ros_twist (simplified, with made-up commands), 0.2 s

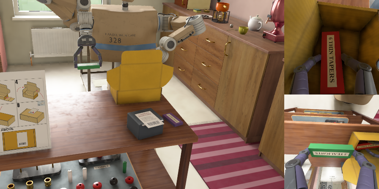R 372 -233 960, 39 5 -92, -12 99 0, 107, tips 0 -64 146, 0 60 147. L 445 14 825, 21 -53 -82, -93 -37 0, 50, tips 0 32 146, 0 -34 146. Base. Camera 1789 -274 1497, -87 21 -44, 20 98 6

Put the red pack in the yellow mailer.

right_twist: {linear: {x: 0.000, y: 0.000, z: 0.000}, angular: {x: 0.00, y: 0.00, z: 0.00}}
right_gripper: {position: 0.092}
right_thumb: {thumb_x: 0.000, thumb_y: 0.000, thumb_z: 0.000}
right_index: {index_x: 0.000, index_y: 0.000, index_z: 0.000}
left_twist: {linear: {x: -0.004, y: -0.001, z: -0.022}, angular: {x: 0.00, y: 0.00, z: 0.00}}
left_gripper: {position: 0.035}
left_thumb: {thumb_x: 0.000, thumb_y: 0.000, thumb_z: 0.000}
left_index: {index_x: 0.000, index_y: 0.000, index_z: 0.000}
cmd_vel: {linear: {x: 0.000, y: 0.000}, angular: {z: 0.00}}
